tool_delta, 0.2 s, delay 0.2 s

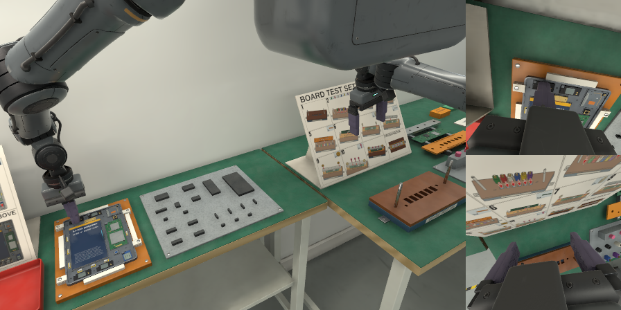R 392 413 881, 18 98 10, 89 -20 42, 94. L -478 563 677, 0 100 -1, 89 0 46, 0. Base. Camera 587, -3 49 87, 100 6 0

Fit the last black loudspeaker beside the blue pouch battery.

R500501500 L500500493500501500540 B500500500
